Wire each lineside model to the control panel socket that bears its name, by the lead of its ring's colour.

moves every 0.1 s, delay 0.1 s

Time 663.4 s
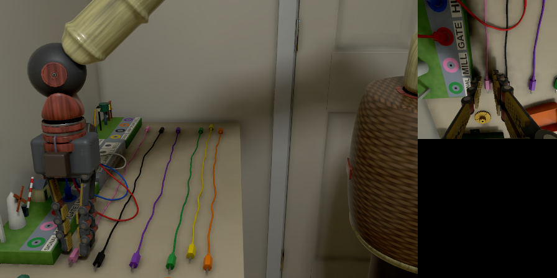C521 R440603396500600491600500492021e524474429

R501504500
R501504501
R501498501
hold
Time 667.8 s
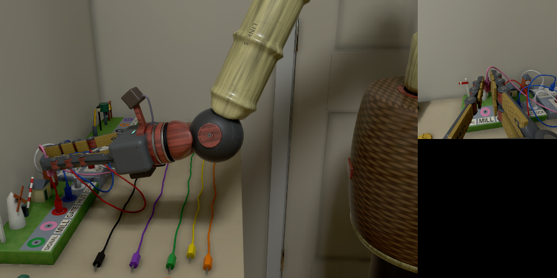C521 R431574408403518515515500599013e551474424

R494538502
R498522501
R501508500500499500500
hold
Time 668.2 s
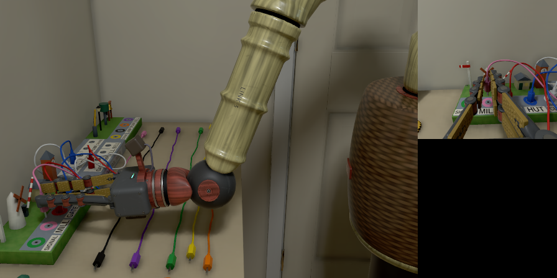C521 R427589408401510507507500600013e545491425

hold
Re501508500
hold
R501498501
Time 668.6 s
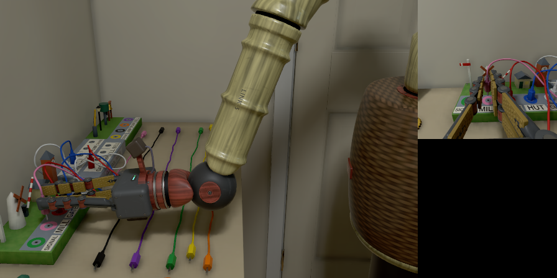C521 R428590408401511506506500600013e545492425

R502499501
R502502501
R502504501
R501504501
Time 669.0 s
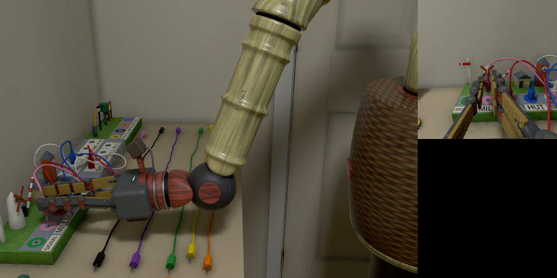C521 R428590408401511506506500600013e545492425

R501503501
R502503501
R502503501
R501503501
